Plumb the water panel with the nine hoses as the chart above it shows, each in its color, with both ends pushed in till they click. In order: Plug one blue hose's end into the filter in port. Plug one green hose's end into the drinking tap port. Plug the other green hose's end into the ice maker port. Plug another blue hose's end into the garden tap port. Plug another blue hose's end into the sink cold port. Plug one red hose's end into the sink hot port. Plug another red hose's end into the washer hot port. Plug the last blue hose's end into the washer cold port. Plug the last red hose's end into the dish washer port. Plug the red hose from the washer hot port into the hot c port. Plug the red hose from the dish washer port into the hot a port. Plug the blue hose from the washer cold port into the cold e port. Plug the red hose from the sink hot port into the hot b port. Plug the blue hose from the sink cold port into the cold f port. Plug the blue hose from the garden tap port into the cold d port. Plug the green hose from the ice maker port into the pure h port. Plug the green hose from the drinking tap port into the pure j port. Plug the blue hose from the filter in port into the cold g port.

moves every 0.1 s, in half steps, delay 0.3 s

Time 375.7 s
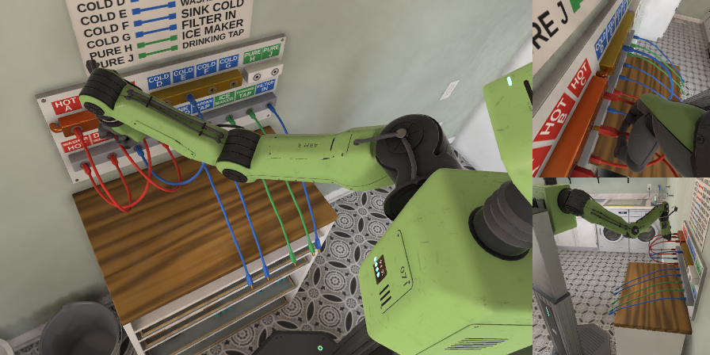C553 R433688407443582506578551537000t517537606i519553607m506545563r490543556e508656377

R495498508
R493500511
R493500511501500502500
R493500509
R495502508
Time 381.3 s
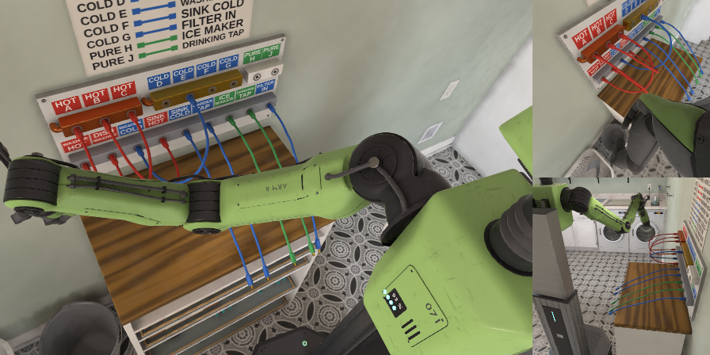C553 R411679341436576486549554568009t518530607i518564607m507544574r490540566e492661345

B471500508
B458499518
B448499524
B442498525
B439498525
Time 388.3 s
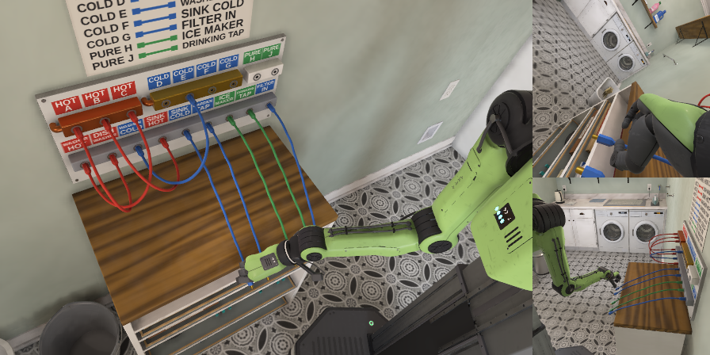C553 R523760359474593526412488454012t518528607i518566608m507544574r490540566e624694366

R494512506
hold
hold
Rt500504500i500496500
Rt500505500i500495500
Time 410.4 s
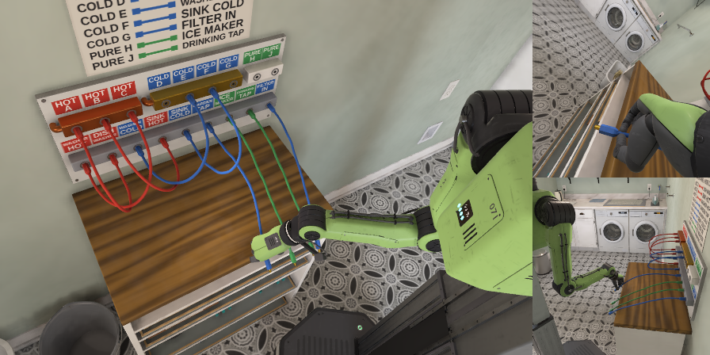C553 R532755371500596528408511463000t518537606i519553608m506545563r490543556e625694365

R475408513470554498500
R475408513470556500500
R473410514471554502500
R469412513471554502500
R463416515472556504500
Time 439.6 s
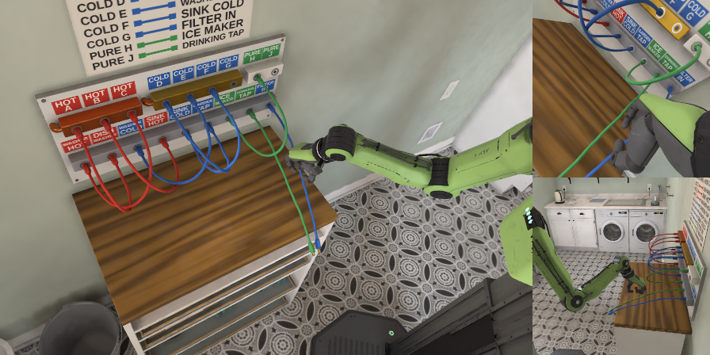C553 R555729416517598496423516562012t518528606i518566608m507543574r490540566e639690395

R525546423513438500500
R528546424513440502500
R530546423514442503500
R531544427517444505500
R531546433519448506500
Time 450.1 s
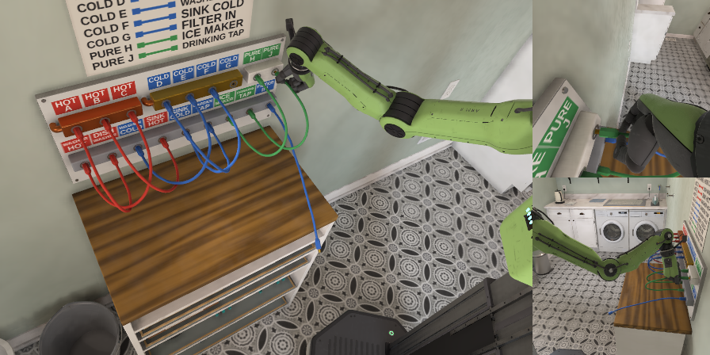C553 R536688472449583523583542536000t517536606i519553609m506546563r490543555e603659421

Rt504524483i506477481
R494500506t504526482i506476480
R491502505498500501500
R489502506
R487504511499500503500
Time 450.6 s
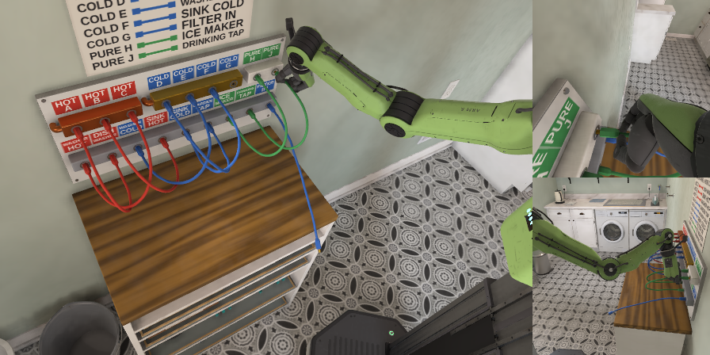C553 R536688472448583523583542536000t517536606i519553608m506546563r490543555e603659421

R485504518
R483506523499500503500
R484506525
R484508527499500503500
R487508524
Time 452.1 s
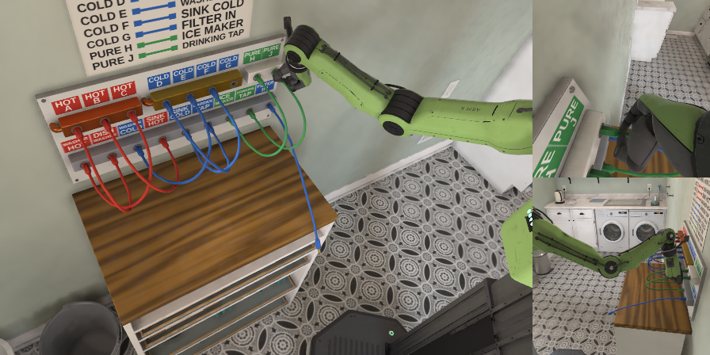C553 R535689473448582523583543535000t517537606i519553608m506545563r490543555e602658421

Rt500491502i498510500r500500507
Rt499496500i499504501m500500503r500501506
R499500498t500500499i500500501r500501505
R501498497r500501503
R505490496502500499500i500499500r500501501
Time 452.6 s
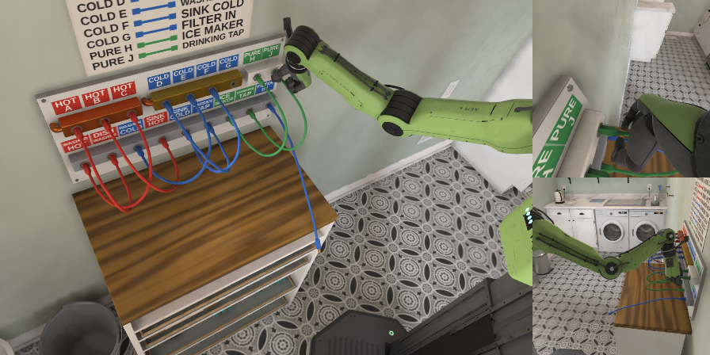C553 R535689473448582522583543535010t518529607i518565607m506544573r490540566e601658421

R513480495
R519470493503500497500r500500498
R524464489503500497500r500499497
R524464489509498501500
R522468490513496506500
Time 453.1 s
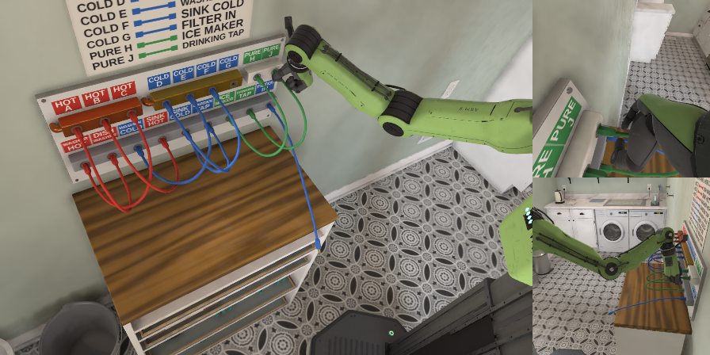C553 R536686472449583523583542536009t518530606i518564608m507544574r490541569e603659422

R514482493510498505500
R504492499
R498498501500500500500
hold
hold
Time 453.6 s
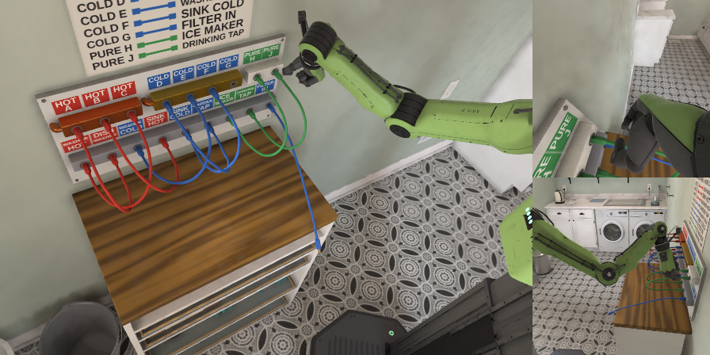C553 R541679470446579528582541540009t518530606i518564608m507544574r490540566e608661423

hold
B501500505
B503500519
B505500537
R494502496 B507500550
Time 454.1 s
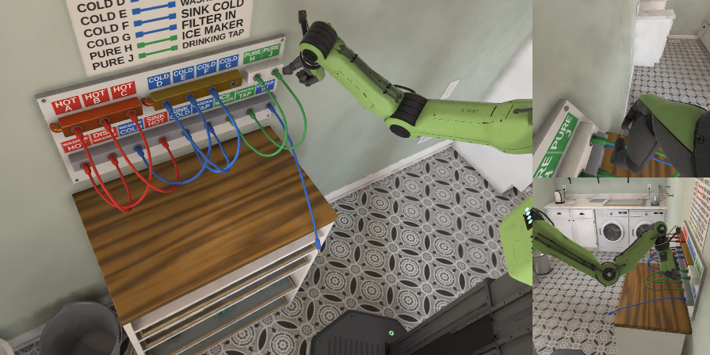C553 R541679470446580528582541540009t518530606i518564608m507544574r490540566e607661423

B507500552
B506500542
B503500524
hold
R506498506
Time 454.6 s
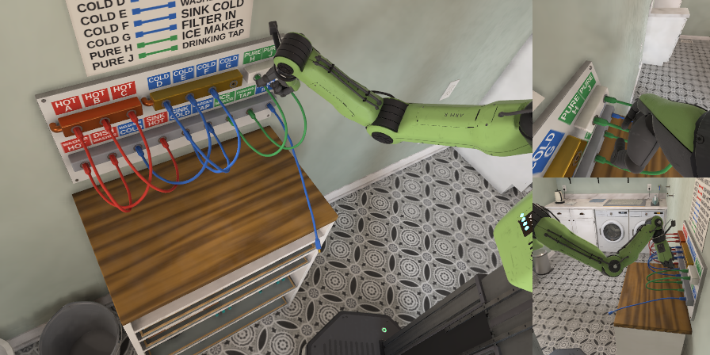C553 R517679450443580520575541552009t518530606i518564608m507544574r490540566e589661414

hold
hold
hold
hold
hold
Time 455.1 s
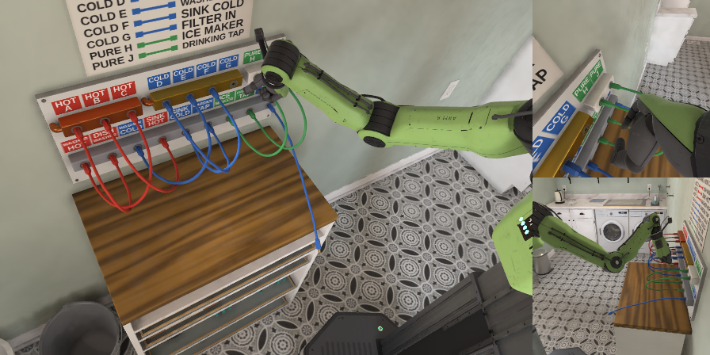C553 R515679448442580519574541554009t518530606i518564608m507544574r490540566e588661413

R503500497501496502500t500499500i500501500
R502500476508476505500t500498500i500502500
R501504451517456507500
R504520439518442502500
R504536439517436494500
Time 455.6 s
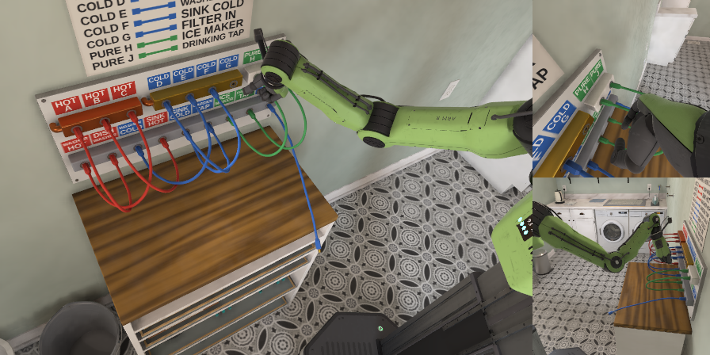C553 R514679447441579518572541556010t518530606i518565608m507544574r490540566e591663413

R504546441517436488500
R507550442518436485500
R511552441517436483500
R517552441518436485500
R521552439521436486500
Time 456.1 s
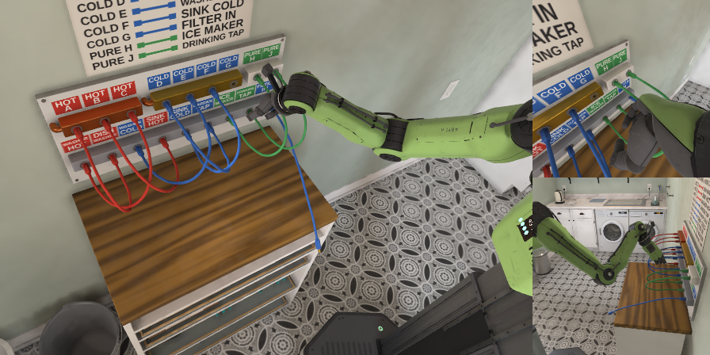C553 R515687431440580497531527591012t518528606i518566608m507544574r490540566e605674411

R525554440521436486500
R528554441521438486500
R532556442523438487500
R537556444524438489500
R544558446526438489500
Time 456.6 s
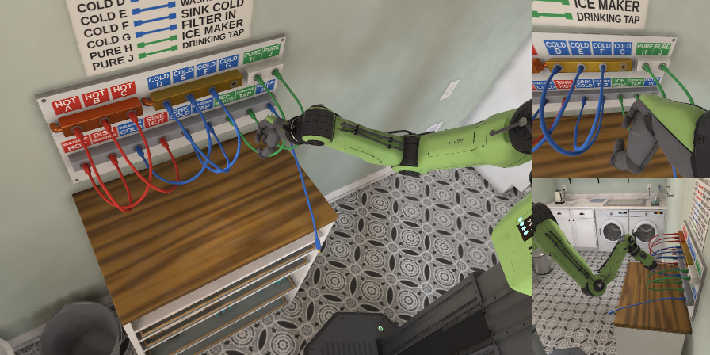C553 R522701415459590483476508597012t518528606i518566608m507544574r490540566e619682407

R551562448526438489500
R556564450526438491500
R562568454528438490500
R569570456529440492500
R576572458529440492500
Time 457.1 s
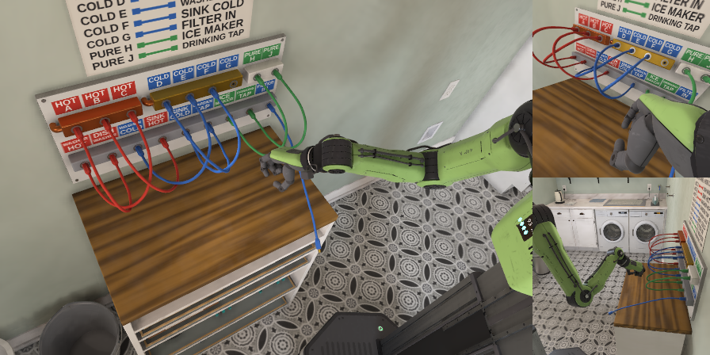C553 R534717401479597487427493568012t518528606i518566608m507544574r490540566e637687402

R581572458531442493500
R586570461532442495500
R591568463531444497500
R593570469531448497500
R587572477531452497500
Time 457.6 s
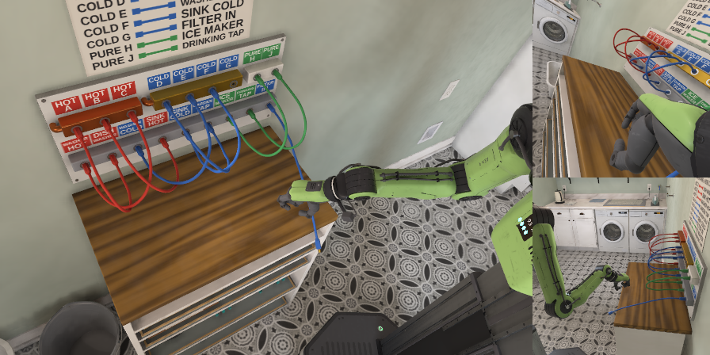C553 R554736391489599507402488516012t518528606i518566608m507544574r490540566e658687395

R562570495525464499500
R534564511517480500500
R513540512509492501500
hold
R502500499500500500500
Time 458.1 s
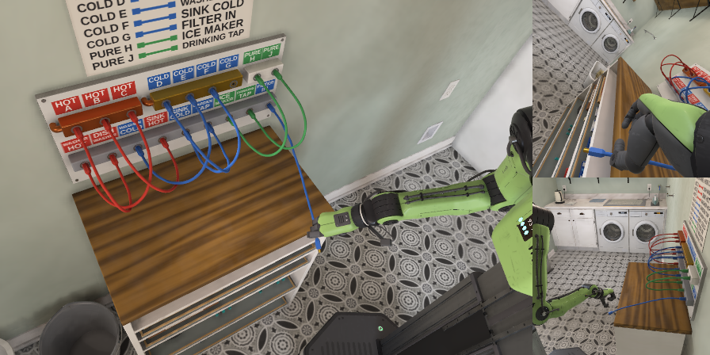C553 R574754388483595527404491473012t518528606i518566608m507544574r490540566e672683389

hold
hold
hold
R491520512501500504500
R487540524500500506500
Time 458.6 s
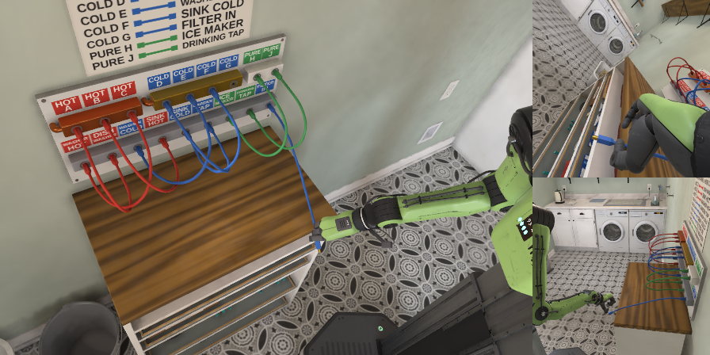C553 R575757389482594528405491471012t518528606i518566608m507544574r490540566e672683389

R488540526501502504500
R488530521
R490520514
R495512508
R497504503500500500500
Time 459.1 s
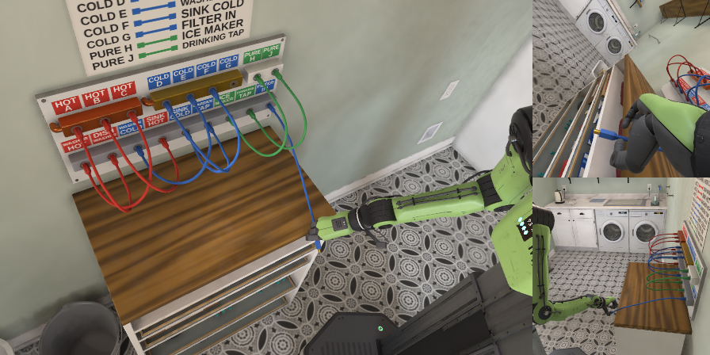C553 R573764393480594529405489471012t518528606i518566608m507544574r490540566e668685390

Rm500500501
hold
Rt500504500i501495500
Rt500505500
Ri501495500
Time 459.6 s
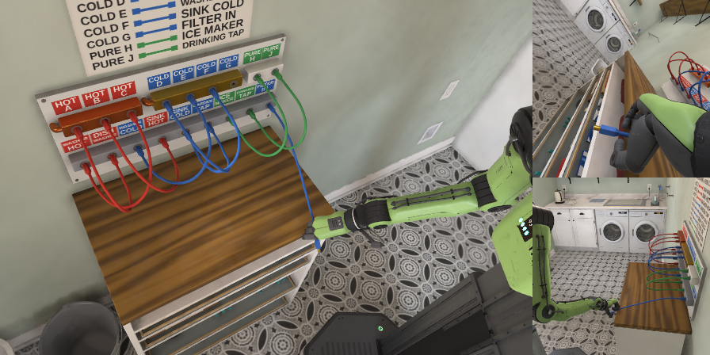C553 R571766395480593530405488472012t518528606i518566608m507544573r490540566e666686390

Ri500495500
Ri500495500
Rt500501500i500495500
Rt500503500i501495500
Rt500504500i501495499
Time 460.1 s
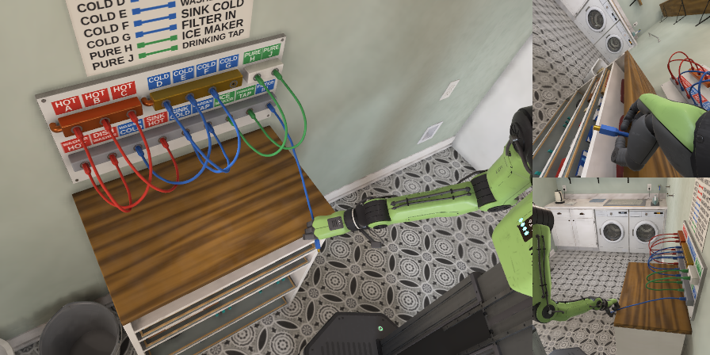C553 R571766395480593530405488472003t518533606i518559608m507543573r490540566e666686390

Ri501495499
Rt500504500i501494499
Rt500503498i501495497
Rt501514491i502486490m500500498r500501498
Rt503523484i505478482m500500497r500500497
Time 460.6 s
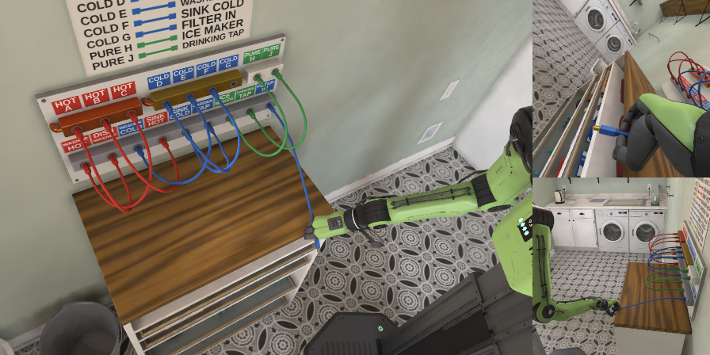C553 R571766395480593530405488471000t518535607i519554609m507543573r490540565e666686391

Rt503526482i505476480m500500497r500500497
Ri505477481m500500497r500500497
R502494499497502499500m500500497r500500497
R502484499496504499500t503523484i505478483m500500497
R500474500494506500500t502519488i504482487m500500497r500501497
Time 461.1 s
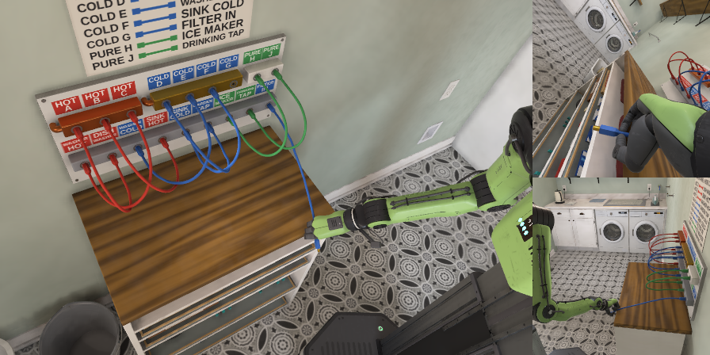C553 R571766395480593530405488472000t518536606i519553608m507544570r490540563e666686391

R501466502491508499500t501515491i503485490m500500497
R499458503489510500500t501512494i503488493m500500497r500501497
R499458503490510502500m500500497
R500474500r500501498
R500492500t501513493m500501498
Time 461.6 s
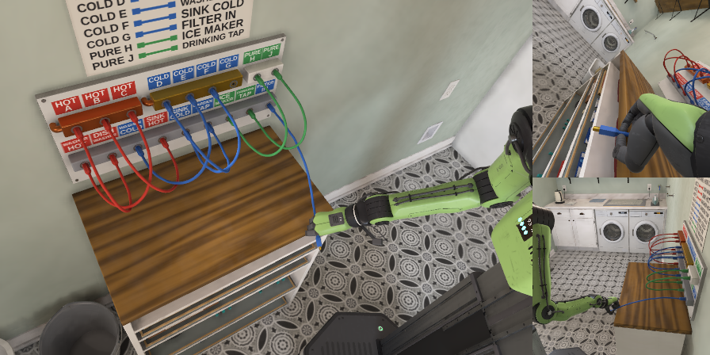C553 R571760395482595526403488477000t518536606i519553608m507544566r490541558e669683394

Ri503488492r500501499
hold
R498494501498502501500
R493468509489516498500
R488438515477530495500
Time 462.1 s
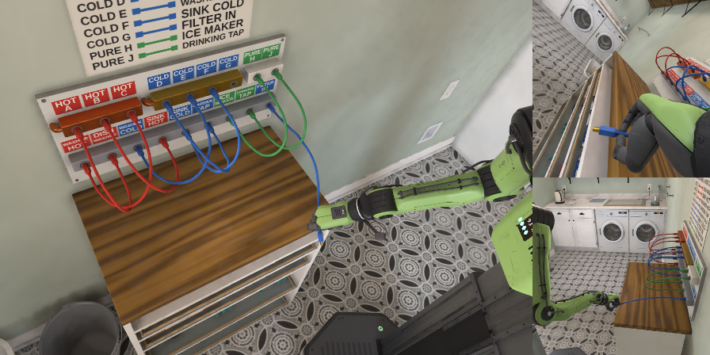C553 R571756395482596523403486481000t518536606i519553608m507545562r490543556e670682396

R485420516473538497500
R483418512471542498500
R478416510472546499500t501516491i503486490
R476412509473548501500t502518489i504483488
R470410511474550505500t502520487i504482486
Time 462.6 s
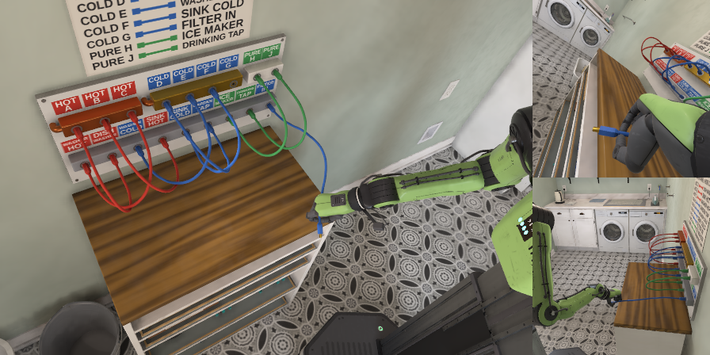C553 R569742398488599510401487505000t518536606i519553608m507545562r490543556e668678406

R464412513475552507500t503522485i505480484
R457414517474556511500t503524483i505478482
R450418520476558515500t503525483
R447422523476556517500
R445424524475556520500i505477482
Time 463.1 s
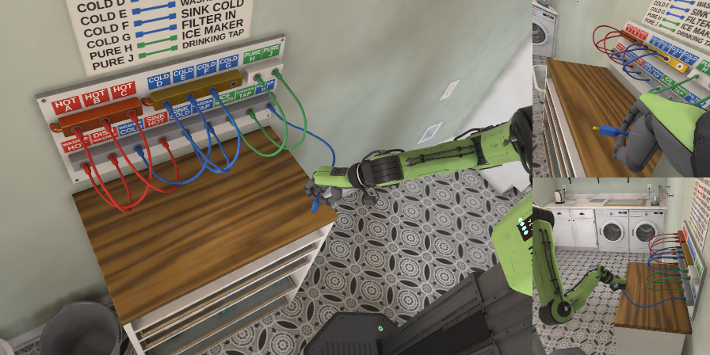C553 R561719400484598492415490552000t518536606i519553608m507545562r490543556e659675417

R444428527476554521500
R442430529476554521500
R442436534475554520500
R441442538475554520500
R441450543473556518500
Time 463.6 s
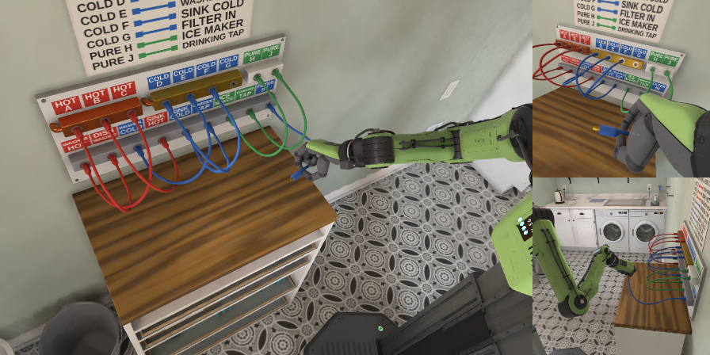C553 R546699406460590484454496589000t518536606i519553608m507545562r490543556e641678417

R442458546472556516500
R441468549473556514500
R442476551472554512500
R442484553473556508500
R446492556474556503500
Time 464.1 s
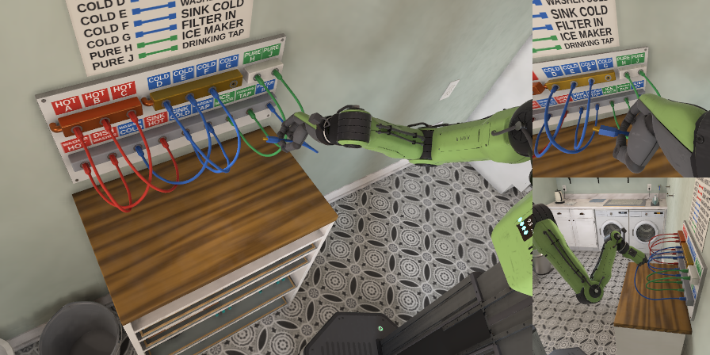C553 R529685416438578489503516599000t518536606i519553608m507545562r490543556e619678414

R455502557474558499500
R464510560475558494500
R474516563477556489500
R483522564477554485500
R488522560479548482500
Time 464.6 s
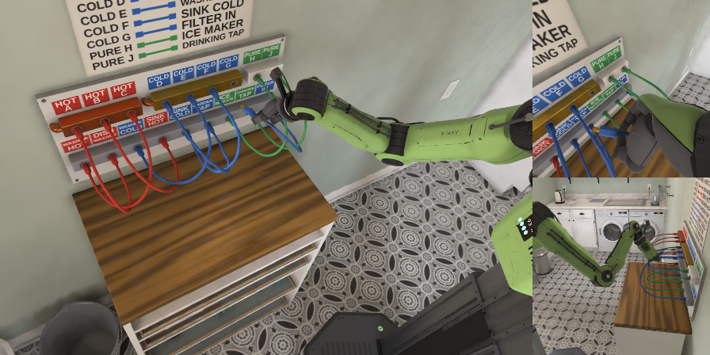C553 R514683431434575505550539577000t518536606i519553608m507545562r490543556e596670409

R490520555481538481500
R491514546484526485500
R494510536488516490500
R499504520494506494500
hold
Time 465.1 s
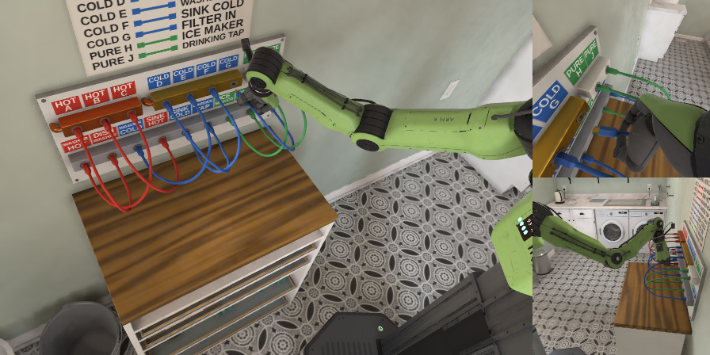C553 R510688447450586514582541540000t517537606i519553608m507545562r490543556e579655409

R502500499500500500500
hold
hold
hold
hold
